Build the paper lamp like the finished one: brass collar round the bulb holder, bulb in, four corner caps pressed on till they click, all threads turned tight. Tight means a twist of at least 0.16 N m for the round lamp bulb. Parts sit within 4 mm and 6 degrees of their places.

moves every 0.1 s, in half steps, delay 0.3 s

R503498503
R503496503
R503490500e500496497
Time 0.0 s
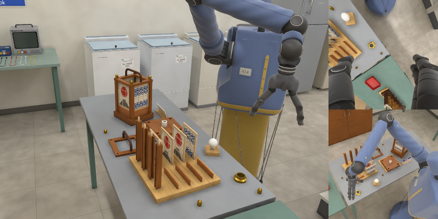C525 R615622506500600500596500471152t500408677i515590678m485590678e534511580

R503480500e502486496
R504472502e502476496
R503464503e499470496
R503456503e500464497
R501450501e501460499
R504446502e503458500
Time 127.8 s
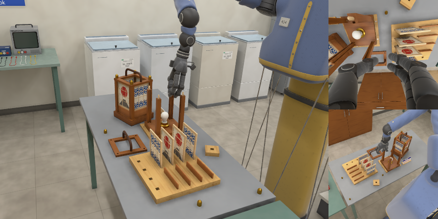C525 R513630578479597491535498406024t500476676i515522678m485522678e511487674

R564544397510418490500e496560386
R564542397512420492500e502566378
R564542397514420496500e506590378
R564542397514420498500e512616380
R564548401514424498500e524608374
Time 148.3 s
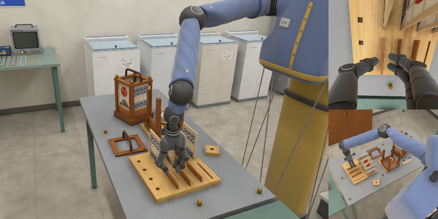C525 R513683498502599511590493544024t500476676i515522678m485522678e533541581

hold
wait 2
R502498502
hold
hold
R504500500
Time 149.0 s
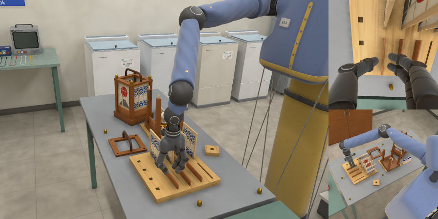C525 R512684498502599510590494544024t500476676i515522678m485522678e533541582

R504518500
R504538500
R504544502
R504536500
R502518498
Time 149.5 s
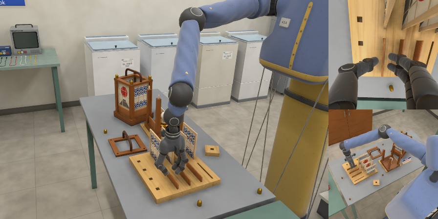C525 R512687498502599510590494544024t500476676i515522678m485522678e533543582

R504506500
hold
Rt500503500i500496500m500495500
Rt500504500i500495500m500494500
Rt500504500i500495500m500494500
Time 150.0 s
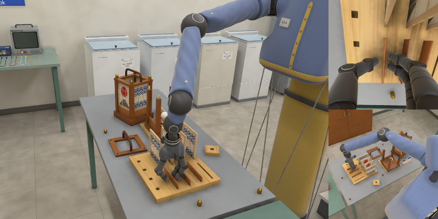C525 R512693498502599510590494544023t500476676i515522678m485522678e535549580

Rt500504500i500495500m500494500
Rt500504500i500495500m500494500
Rt500504500i500495500m500494500
Rt500504500i500495500m500494499
Rt500504500i500495500m500499499
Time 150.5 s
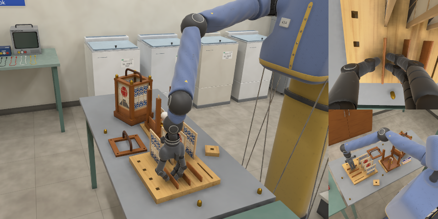C525 R512693498502599510590494544011t500482676i515516678m485515678e535549580

Rt500504500i500495500
Rt500503498i500497498m500495498
Rt500511494i500490495m500487495
Rt500519490i500484492m500481492
Rt500520490i500483492m500481492
hold
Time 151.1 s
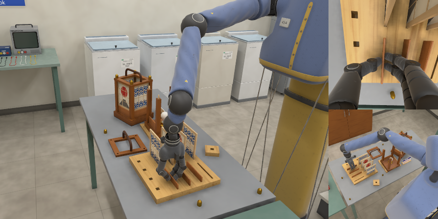C525 R513694498502599510590494544002t500487676i515511678m485511678e535549580

hold
hold
R502476498e504484490
R502452500e494468500
R502424500e486454506
R502406502e482444512
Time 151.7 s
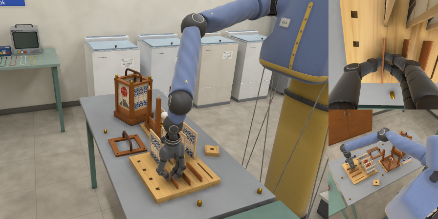C525 R513693498502599510590494544000t500487675i515510678m485510678e535549580

R504384500e482428512
R504372502e484418514
R504366500
R504368504
R504370514502494498500
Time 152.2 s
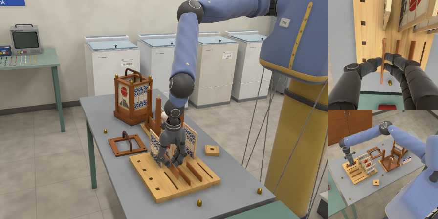C525 R512674498501600510590495544000t500487675i515510678m485510678e530533584

R503376534502484498500
R503392566500472498500
R502414594498462498500e466416591
R500442616498452496500
R502464626500446496500
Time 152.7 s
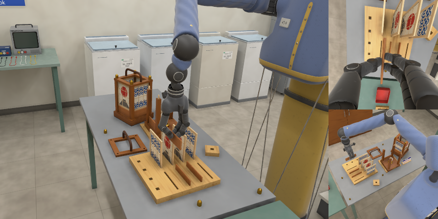C525 R512640501501600509587495548000t500487675i515510678m485510678e525509594

R502480630500444494500
R502482630500444494500
R502482628500444496500e482460616
R502482630500444496500e488462618
R502482630500444494500e494466616
